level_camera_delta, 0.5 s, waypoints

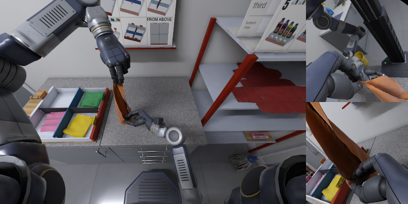R -124 469 251, -94 31 -11, -11 0 99, 0, tips 16 45 122, 23 55 125, 6 52 123, -10 43 56, -22 42 51. L -127 271 312, 3 100 -4, -55 5 83, 0, tips 14 -45 123, 25 -49 125, 7 -52 125, -10 -43 56, -22 -41 51. Base. Head 0 52. Camera 636, 0 79 61, 100 0 0

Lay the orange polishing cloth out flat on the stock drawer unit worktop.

R508497500500500498500t501512495i499492497m500495498r500500500l501499500 L500500500500500500500t503484493i497508496m498508496r500500500l500500500 B500500500
